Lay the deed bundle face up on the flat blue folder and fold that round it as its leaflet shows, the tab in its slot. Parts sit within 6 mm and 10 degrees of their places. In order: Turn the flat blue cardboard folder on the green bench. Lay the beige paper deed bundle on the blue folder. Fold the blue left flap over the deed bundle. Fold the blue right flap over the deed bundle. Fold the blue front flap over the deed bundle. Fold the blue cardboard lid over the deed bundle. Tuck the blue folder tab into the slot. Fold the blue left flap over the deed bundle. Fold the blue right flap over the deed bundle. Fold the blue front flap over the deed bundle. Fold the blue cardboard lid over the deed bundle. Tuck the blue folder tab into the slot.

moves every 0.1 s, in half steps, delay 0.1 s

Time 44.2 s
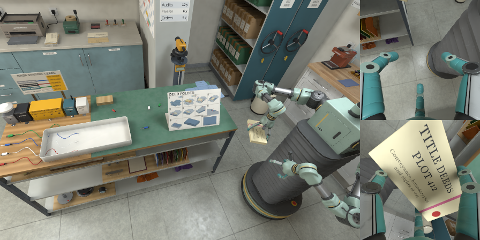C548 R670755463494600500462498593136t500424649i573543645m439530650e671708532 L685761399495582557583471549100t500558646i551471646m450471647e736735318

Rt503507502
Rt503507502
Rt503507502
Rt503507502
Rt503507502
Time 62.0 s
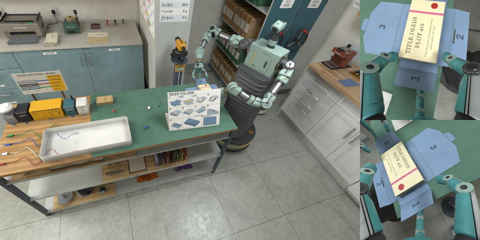C548 R571770632507573432439557554125t500405638i539523647m438536647e600695725 L607773578465580549558478578100t500558646i551471646m450471647e691741523

R495466455503546458500 L497452564497514522500e482506519
R505474447502534470500m500499500 L494466564495514524500
R514482442 L494478564495514524500
R523492440 L495490563495514524500
R523500443 L497500557497514522500
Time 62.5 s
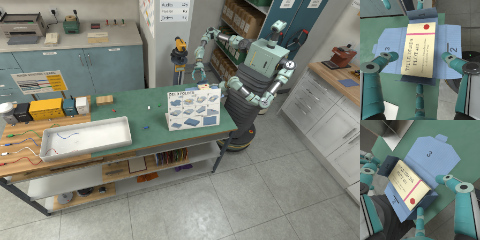C548 R571766622507573432463566566125t500405638i539523647m438536647e597699722 L606766590458576550568490573101t500558646i551471646m449470647e688743526

R522510452 L501510547498514523500m501501500
R516516460 L504518540498512523500
R514520470 L508522530495512524500
R512520479 L509520521495512524500
R509516487 L514518512495514524500
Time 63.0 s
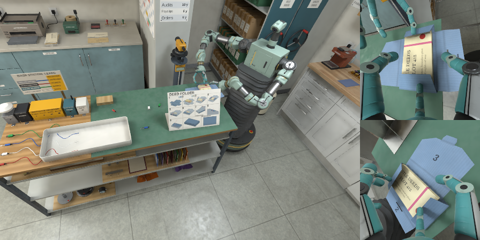C548 R574769614507572431464566566125t500405638i539523647m438535647e594704717 L606769598451570552574502567099t500558646i551471646m451471647e690749530

R507512490502500501500 L514516508497514522500
R510512483521494505500 L514510505498510516500m499500500
R514514470545486509500
R516518460567482516500
R515522454579480519500e428526349 Lm498501500
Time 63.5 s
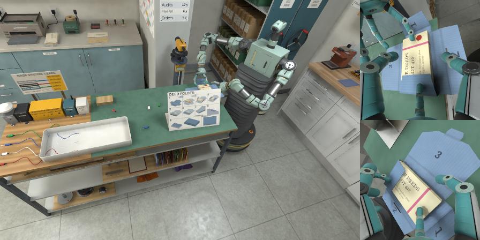C548 R576773611509583445458553574125t500405638i539522647m438535647e589708709 L607771599448566554578511562099t500558646i551471646m451471647e694752530

R516526457587478522500e428516322
R515528462587478522500
R516526470578480521500 Lm498500500
R515522479564484516500
R510522490544490511500
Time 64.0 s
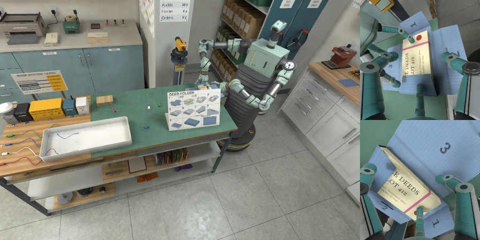C548 R578780605501600496443504582125t500405638i539522647m438535647e577710677 L607772599448566554578511562099t500558646i551471646m451472647e694752530

R507522497 L504494501m497500500
R503518502 L512480494500492497500
L525464488497486493500
L544464487483488486500m501499500e488464475
Rt500501501 L561476489469496481500
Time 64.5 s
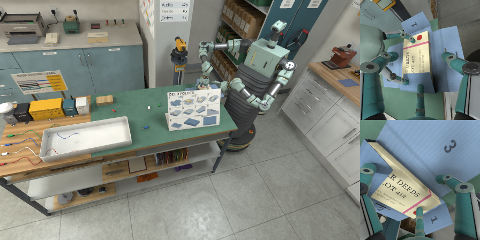C548 R579782605499600506441495581126t500404637i539522647m438535646e576710670 L610768598447568550575510565101t500558646i551471646m448472647e694750528

L568498497455508478500
L571514504447520478500m501500500
L569526510445528478500
L567530513445534478500
Rm501499500 L566532514445536478500e422404513
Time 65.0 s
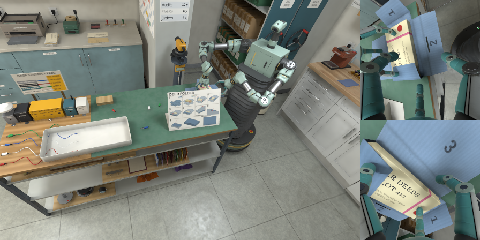C548 R579782605500600506441495581126t500403637i539522647m438535646e576710670 L623771598463588530584518551100t500558646i551471646m449471647e684735524

L564534513443536480500e418402526
L560532513448536480500e420404537
L556530510451532483500e424408545
L546524508460526484500e436422545
Rt500501501 L537520507469520488500e451444541
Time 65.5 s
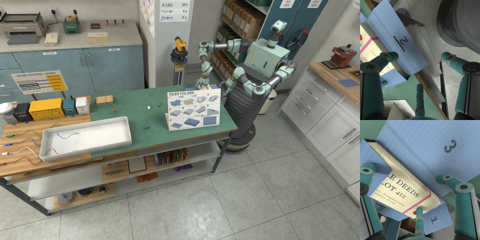C548 R578782605500600506441495581126t500403637i539522647m437534646e576710670 L635778599478597504595521524100t500558646i551471646m449471647e669717531

L524512505480514493500e472470526
Le487488515
L507500500
Rt500502501 L504498501498500499500
L503498500
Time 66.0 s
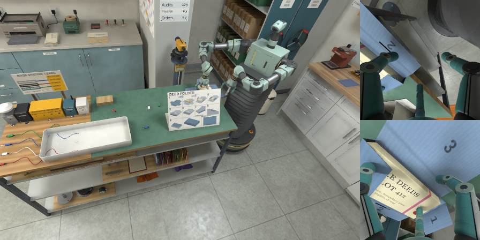C548 R578782605500600506441495581127t500402637i539522647m437535646e576710670 L638780600481598497597519516100t500558646i551471646m449471647e665713534

hold
Rt500501501
Lt500487504i496502503m504503503
Lt500463506i483507508m516510508
Lt500440500i472512509m526516509
Lt500427485i470513507m528517507
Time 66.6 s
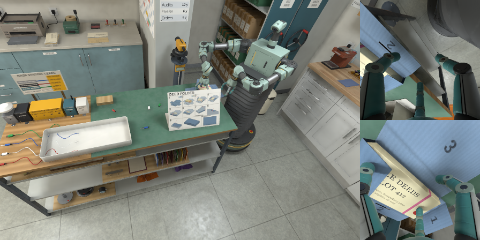C548 R578782605500600506442495581127t500402637i539522647m437535646e576710670 L638780600481598497597519517063t500526653i540475654m460477654e665713534

Lt500441478i477510502
Li487506500
Lt500490493i492504499m508504499
Lt500501500i494504497m507504496
Lt500512507i493507485m508504484
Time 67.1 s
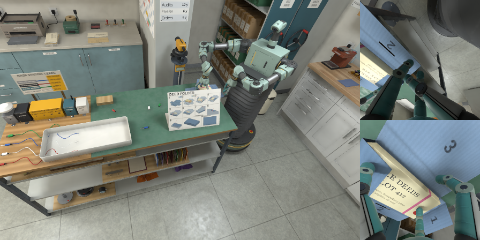C548 R578782605500600506442495581127t500402637i539522647m437535646e576710670 L638780600481598497597519517031t500470633i516486656m482491656e665713534

Lt500524513i496506467m504502466
Lt500524511i504502458m500499458
Lt500521508i508498467m494496467
Rt500501501 Lt500517507i504496479m496495480
Lt500509503i503497496m497497496
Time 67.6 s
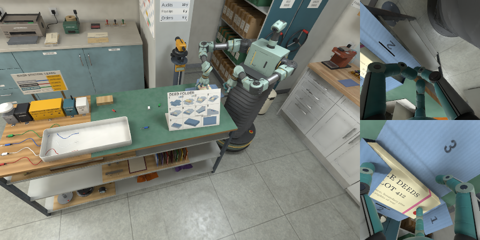C548 R578782605500600506442495581127t500402637i539522647m437535646e576710670 L638780600481598497597519517008t500497646i515492611m486492610e665713534

Lt500503501i502499497m498498498
Lt500501501
hold
L492492497500504503500
L474482489499512509500
L449474479498522516500
